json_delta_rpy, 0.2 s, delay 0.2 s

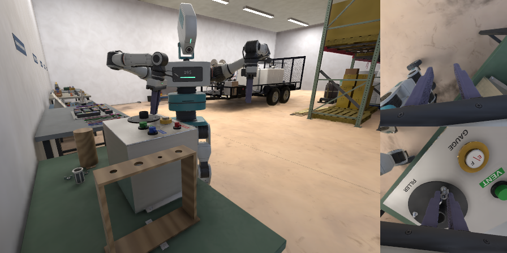R 446 -210 341, -8 -19 -98, 92 -40 0, 16. L 462 290 389, 0 0 -100, 95 -33 0, 47. Base. Camera 1362 -122 522, -95 10 -28, 11 99 -2

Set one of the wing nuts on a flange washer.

{"right": {"position": {"x": 0.2, "y": 0.2, "z": -7.8}, "grip": 0.00}}
